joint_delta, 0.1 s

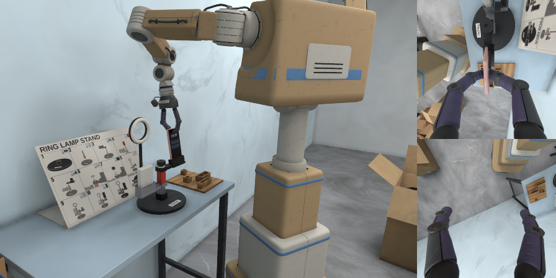R joints -25 146 46 99 -84 49 47, 352 -337 608, 1 0 -100, 0 100 0, 126, tips 0 -74 146, 0 74 147. L joints 97 45 -121 98 -65 12 -9, 345 329 282, -16 -8 -98, 86 47 -18, 1, tips 0 9 144, 0 -9 144. Torso joints 706. Base. Camera -756 763 555, 85 -47 -25, -48 -88 3

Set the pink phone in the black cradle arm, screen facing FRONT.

R500500500499500500500500 L501501501502499501501499t500490495i500515492 B500500500
